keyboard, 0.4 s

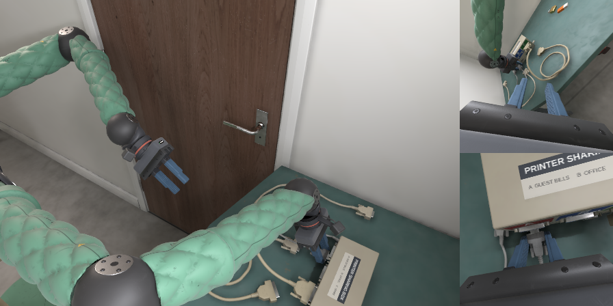R 248 856 480, 37 90 -23, -52 -1 -85, 32. L -137 704 596, 71 48 -51, -60 79 -10, 36. Camera 883, 0 70 71, 100 0 0

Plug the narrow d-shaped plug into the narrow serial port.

R> d3 f2 s1 l1 x31
